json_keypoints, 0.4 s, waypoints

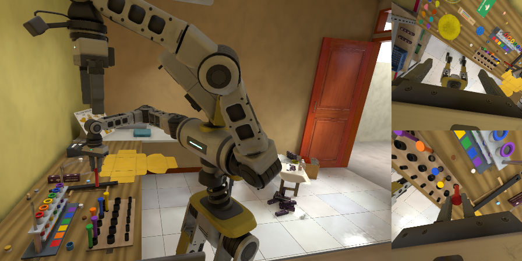R 357 -455 209, 0 -1 -100, 69 -72 0, 23. L 439 78 611, 0 0 -100, 0 -100 0, 110. Base. Camera 517 573 693, -55 -79 -27, -83 56 7
{"right": {"points": [357.1, -453.9, 329.3, 341.9, -439.1, 209.2, 371.6, -470.0, 209.3]}, "left": {"points": [439.2, 77.6, 731.3, 439.5, 12.5, 611.4, 439.3, 142.5, 611.3]}, "base": [0.0, 0.0, 0.000]}

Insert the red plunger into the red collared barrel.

{"right": {"points": [418.1, -414.8, 393.1, 405.8, -403.3, 273.1, 429.0, -427.4, 273.1]}, "left": {"points": [439.5, 77.6, 731.3, 439.8, 12.6, 611.3, 439.6, 142.6, 611.3]}, "base": [-0.1, 0.0, 0.000]}
